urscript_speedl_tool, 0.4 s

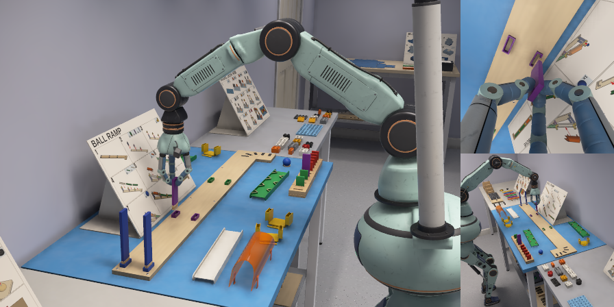R -154 558 1503, 0 100 2, -95 -1 30, 2, tips 0 -11 146, 5 6 144, -5 6 145. Base. Camera 679, 0 30 95, 100 -2 0

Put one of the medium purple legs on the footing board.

speedl(in_tool([-0.001, 0.002, 0.030, 0.06, 0.07, -0.02]), a=5)
rq_move(207)
set_thumb([0.000, 0.000, 0.000])
set_index([0.000, 0.000, 0.000])
set_middle([0.000, 0.000, 0.000])
set_base([0.000, 0.000, 0.000])
